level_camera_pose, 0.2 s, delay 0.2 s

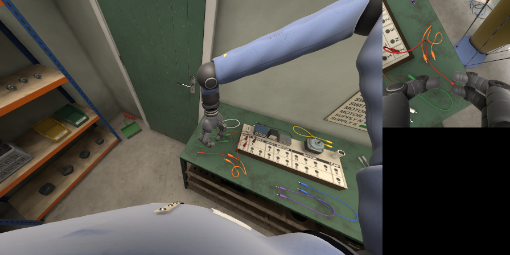R 122 589 362, 17 95 -25, -83 0 -56, 20, tips 0 -22 159, 15 21 160, -15 21 160. Base. Camera 753, 0 79 62, 100 0 0
R530647341517595475417500444020t500500500i500500500m500500500 B500500500

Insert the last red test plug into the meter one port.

R516661342494600500471499404020t500499500
